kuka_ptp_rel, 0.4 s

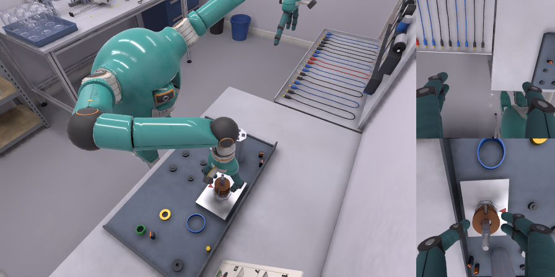R joints 130 69 -101 87 -68 81 41, 568 -238 88, 1 1 -100, -100 -2 -1, 54, tips 0 -36 145, 12 35 146, -12 35 146. L joints 145 84 -88 81 -66 115 -58, 485 348 301, 0 0 -100, 0 -100 0, 126, tips 0 75 145, 12 -74 147, -12 -74 147. Torso joints 394. Base. Camera 748 -564 728, -38 54 -76, 83 55 -2

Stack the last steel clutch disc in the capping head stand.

R: PTP_REL {A1 5.40, A2 -0.01, A3 -0.26, A4 -2.19, A5 3.01, A6 4.83, A7 -0.94}
R: GRIP(43.5)
R: SET_thumb({thumb_x 0.0, thumb_y 4.9, thumb_z 0.0})
R: SET_index({index_x 0.0, index_y -4.8, index_z -0.1})
R: SET_middle({middle_x 0.0, middle_y -4.8, middle_z -0.1})
L: PTP_REL {A1 0.29, A2 0.02, A3 0.10, A4 -0.13, A5 -0.02, A6 0.25, A7 -0.01}
SET_torso({t1 -1.3})
